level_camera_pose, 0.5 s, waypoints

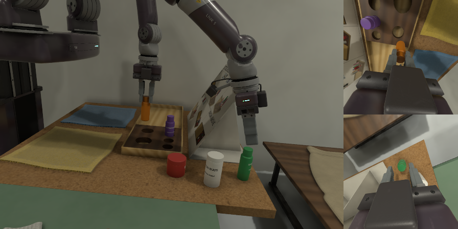R 227 226 557, 27 96 -9, -31 0 -95, 44. L -77 214 818, -2 100 0, -100 -2 5, 24. Base. Camera 1134, 2 31 95, 100 -8 0
R557557389527596491469500405044 L481553454498600500400498505024 B500500500

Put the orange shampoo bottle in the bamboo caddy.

L504557453499600500400499505018
